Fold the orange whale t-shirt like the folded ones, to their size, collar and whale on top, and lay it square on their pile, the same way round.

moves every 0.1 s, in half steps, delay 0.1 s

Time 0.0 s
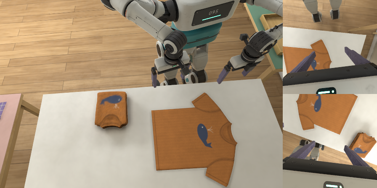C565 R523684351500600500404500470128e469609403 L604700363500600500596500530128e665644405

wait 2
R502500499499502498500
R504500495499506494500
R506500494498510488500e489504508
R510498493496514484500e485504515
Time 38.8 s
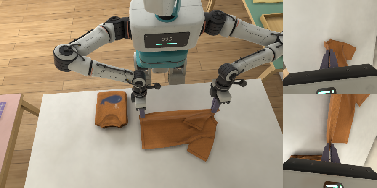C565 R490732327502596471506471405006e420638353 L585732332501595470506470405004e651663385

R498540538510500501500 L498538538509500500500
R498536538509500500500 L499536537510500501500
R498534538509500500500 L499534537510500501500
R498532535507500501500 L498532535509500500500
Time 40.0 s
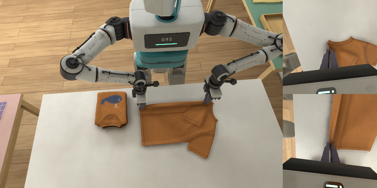C565 R489748344501599484506484401006e422647349 L584748349501599484507484401004e652668387

R500498500500500500516 L501502497500502500518
hold
R500498500 L500500500
R500494500500500500519 L501494502500500500509
R501484502 L499482503502500499500
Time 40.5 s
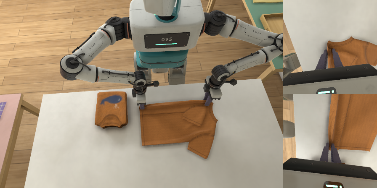C565 R489748344501599484506484401025e422646349 L584748349501599484506484401025e652668387

R500474504503500501503e498478505 L500470504504500500504
R499470503504500500500e498474508 L499460503505500502500
R500466500507500501504 L499456498507500501505
R500460496507500501500 L497450490509500500500
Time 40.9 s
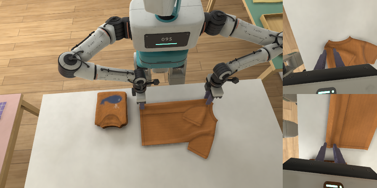C565 R489742344501599486506486401032e421642351 L584740350500599487506487401034e652664387

R501456490507500501503 L496446480509500500500
R500456484507500501500 L492454473509500500500
R503456476509500500500 L493468465509500500504
R503468471509500500500 L490482456507500501500
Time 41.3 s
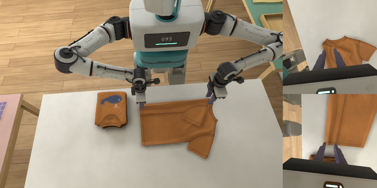C565 R489732342500600492506492400035e419637354 L583730345500600494506494400038e649661381

R502482465507500501504 L487488446504500500500
R503492455505500502500 L486492437
R504494448504500500500 L484492429503500501500
R504494441503500501500e518502488 L482494424503500501500e462492450
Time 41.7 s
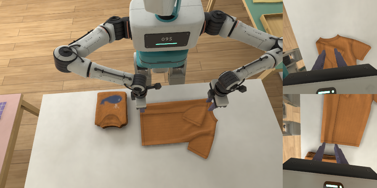C565 R490728333500600498506498400039e421638352 L580727332500600498506498400038e643661371

R504496436503500501500e522502486 L481496422e457492450
R504498436e524506485 L482498421500500500500e457496455
R504500436e524508485 L483500423
R504502436 L482504424
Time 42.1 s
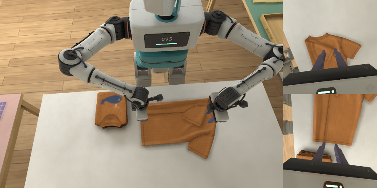C565 R491727319500600500506500400039e426639349 L576727315500600501506501400038e633660361

R504508439 L481508422
R504516439 L481514422
R504520439 L482518424
R502522444 L484522429
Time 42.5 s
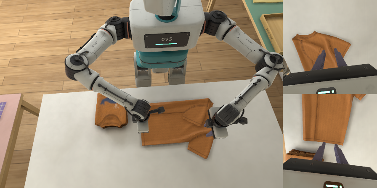C565 R492730304500600500506500400039e432644345 L571729296500600501506501400038e622661352

R504524452 L488524436
R502526462e525518487 L491524446
R502526470e519516490 L494526455
R502530478e516516491 L496532463
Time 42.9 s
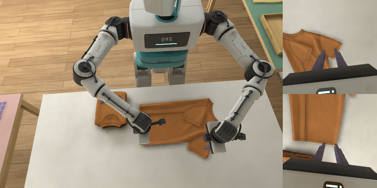C565 R493735296500600500506500400039e438649342 L569734285500600501506501400038e611664346

R500534484e514518492 L498536471
R501538488500500500500 L500542479
R501536488 L499544482
R501536493 L498542488
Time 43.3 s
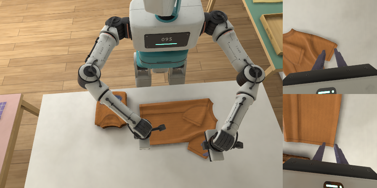C565 R493743292500600500506500400039e440653340 L569742279500600500506500400038e605669344

R500532496 L500538491
R501518497 L500522496
L501508497
hold
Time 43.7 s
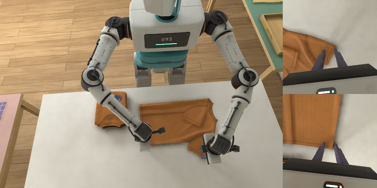C565 R493748291500600500506500400039e441656340 L569749278500600500506500400038e603671344

R498500501
R498500501500500500495
R499502507 L503500505
R499504512 L506502511
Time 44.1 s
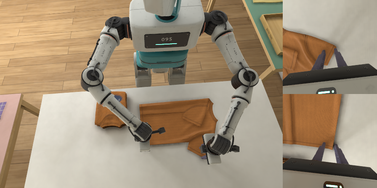C565 R493749292500600500506500400038e441656340 L569749278500600500506500400038e604671344

R498504508 L505504509
R499504503 L502506504
R500506500 L500506500
L500506500
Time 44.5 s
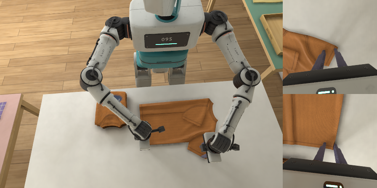C565 R493749293500600500506500400034e440656340 L570750279500600500506500400038e605672345

R500504500 L500506500
L500508500
R500502500 L500508500
R500502500 L500508500
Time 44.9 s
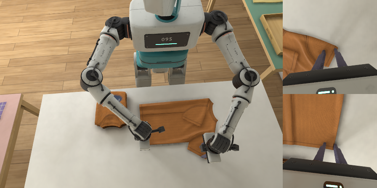C565 R493750293500600500506500400034e440657340 L570751279500600500506500400038e605672345

R500504500
R500504500
R502504499
R502504499500500500492 L500508500500500500493
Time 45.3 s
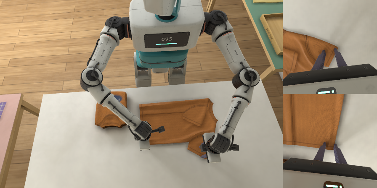C565 R493751293500600500506500400034e440657340 L570751279500600500506500400038e605673345

hold
R500504500
L500508500500500500504
R499504498500500500503
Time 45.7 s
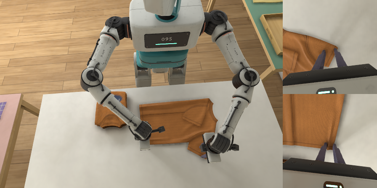C565 R493751293500600500506500400026e440657340 L570751279500600499506499400032e605673345

hold
R499506498500500500496 L501508502502500499493
hold
L500510500
hold
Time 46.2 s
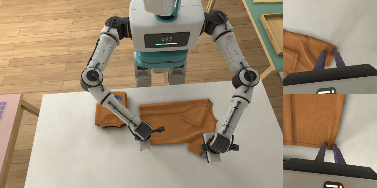C565 R493751293500600500506500400023e440657340 L570751279500600500506500400025e604673345

R499504498500500500494 L501508502500500500494
R499506498
R499506498500502500494 L501508502500500500492
hold
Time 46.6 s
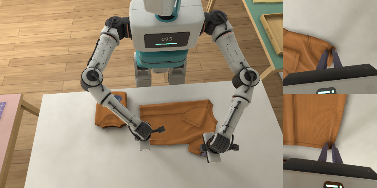C565 R493751293500600500506500400012e440657340 L570751279500600499506499400012e605673345

R499506498500500500496 L500510500502500499496
hold
L500508500500500500495
hold
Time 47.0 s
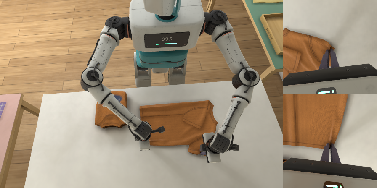C565 R493751293500600500506500400008e440657340 L569751279500600499506499400004e605673345

hold
L501510502
hold
hold
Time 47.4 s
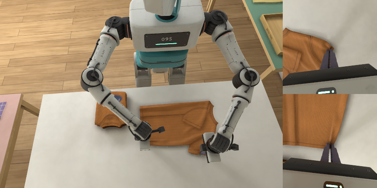C565 R493751293500600500506500400008e440657340 L569751279500600499506499400004e605673345

hold
hold
L500508500
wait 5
R499508498
L501510502
R500506500
hold
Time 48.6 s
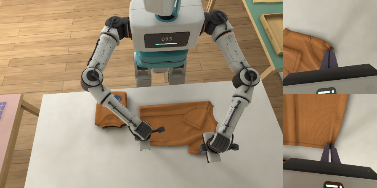C565 R493751293500600500506500400007e440657340 L569751279500600499506499400004e605673345

hold
L500508500
hold
hold
hold
R499508498
hold
R499506498
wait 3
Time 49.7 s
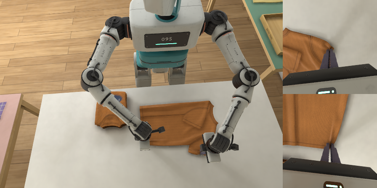C565 R493751293500600500506500400007e440657340 L569751279500600499506499400004e605673345

hold
hold
hold
R499508498
L500510500
hold
R499506498
L501508502
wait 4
L500510500
hold
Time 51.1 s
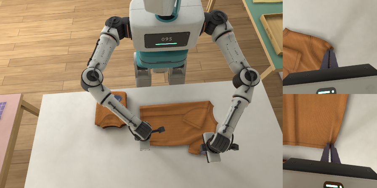C565 R493751293500600500506500400007e440657340 L569751279500600499506499400004e605673345

R499508498
hold
L500508500
hold
R499506498
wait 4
L500510500
hold
hold
R500504500498500501500 L502504504
R498500501496500500500 L501498506502500499500
R498498501 L500490509
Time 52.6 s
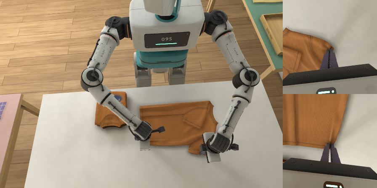C565 R493751293500600499506499400007e440657340 L570751279500600499506499400003e606672345

R499496503497500499495 L499484510500500500500
R499492503497500499500 L500482509496500500500
R499490503496500500500 L499480512
R500490504496500500500 L499476514496500500500
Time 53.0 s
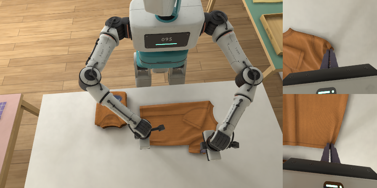C565 R493749294500600497506497400006e438655341 L570747282500600498506498400003e610671346

R501490506496500500500 L498474517496500500500
R498488505493500499500 L500472521494500501500
R499488507491500500500 L500470525493500499500
R500488509491500500500 L497466529493500499500
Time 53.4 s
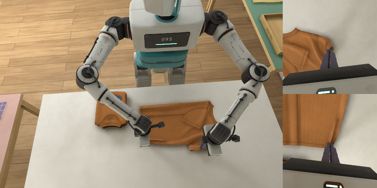C565 R492747295500600492506492401003e435653342 L569741286500600493506493400003e617668349

R499486510490500499500 L497464533491500500500
R498486513488500499500 L500462538488500499500
R499486514488500499500 L498458542488500499500e537478523
R499486514487500500500 L497458545488500499500e535472522
